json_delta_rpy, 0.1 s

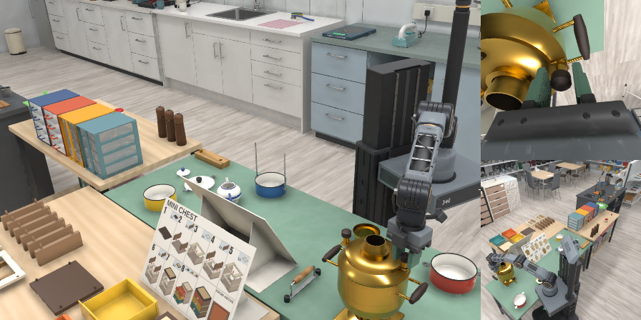R 443 -471 1003, 0 0 -100, 98 19 0, 34. Base. Camera 1193 -1242 1816, -82 36 -45, 42 90 -6

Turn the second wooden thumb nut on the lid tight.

{"arm": {"rotation": {"roll": 0.0, "pitch": 0.0, "yaw": 2.4}, "grip": 0.20}}
